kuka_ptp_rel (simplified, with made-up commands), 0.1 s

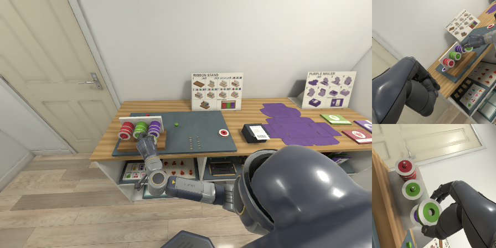R joints 44 18 -91 103 -66 -62 40, 540 -110 149, 73 -50 -47, 67 36 65, 56, tips 15 10 125, 24 81 126, 6 80 125, -10 43 56, -22 42 51. L joints 69 66 -28 87 104 -103 -38, 438 345 348, 24 -35 -91, -52 74 -42, 0, tips 21 -44 80, 18 -47 124, 6 -44 74, -10 -40 66, -22 -39 60. Torso joints 585. Base. Head -33 42. Camera 103 -43 633, 62 -40 -67, -54 -84 0

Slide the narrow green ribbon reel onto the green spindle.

R: PTP_REL {A1 -4.20, A2 1.33, A3 1.04, A4 -4.50, A5 -4.96, A6 -1.16, A7 4.18}
R: GRIP(41.4)
